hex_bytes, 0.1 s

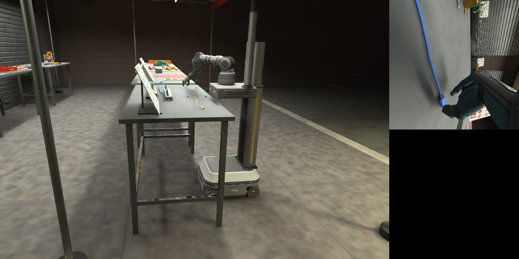R -84 353 2546, -4 77 64, -100 1 -7, 14, tips 12 21 105, 13 58 106, 5 37 63. Base. Camera 1203, 1 31 95, 100 -2 0

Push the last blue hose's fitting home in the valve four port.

8167FC828800800800D38800800800800800800800800800800800800
